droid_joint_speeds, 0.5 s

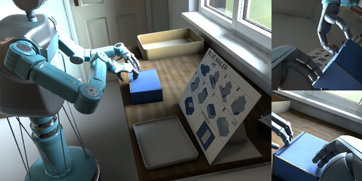R joints 68 26 -78 119 17 -76 97, 497 19 837, 11 42 -90, 99 -2 11, 46, tips 15 17 125, 21 77 125, 4 78 126. L joints 28 28 -14 88 -72 56 95, 551 136 819, 38 -63 -68, -16 67 -72, 26, tips 15 -26 124, 21 -67 125, 4 -68 125. Torso joints 217. Base. Camera 483 -1191 1457, 3 86 -50, 99 -10 -10

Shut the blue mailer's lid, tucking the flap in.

[0.12, 0.32, 0.15, 0.35, 0.28, -0.08, -0.05, 0.52, 0.000, 0.000, 0.000, 0.000, 0.000, 0.000, 0.001, 0.002, -0.002, 0.09, 0.09, 0.00, 0.07, -0.03, -0.03, 0.22, 0.76, 0.000, 0.000, 0.000, 0.000, 0.000, 0.000, 0.000, 0.000, 0.000, 0.001, 0.000, 0.000, 0.000]
